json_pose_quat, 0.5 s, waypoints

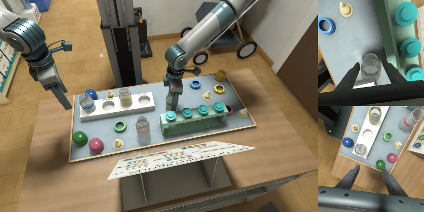R 603 -177 222, 0 0 -100, 94 35 0, 76. L 549 247 72, 0 0 -100, 100 -2 0, 76. Base. Camera 1077 115 764, -59 8 -80, 12 99 1
{"right": {"position": [0.603, -0.177, 0.222], "rotation": [0.002, -0.570, -0.821, 0.000], "gripper": 0.076}, "left": {"position": [0.549, 0.247, 0.072], "rotation": [0.002, -0.716, -0.699, 0.000], "gripper": 0.076}, "base": [0.000, 0.000, 0.000]}

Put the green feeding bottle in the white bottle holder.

{"right": {"position": [0.602, -0.177, 0.222]}, "left": {"position": [0.549, 0.247, 0.071], "rotation": [0.001, -0.716, -0.698, 0.001], "gripper": 0.047}}
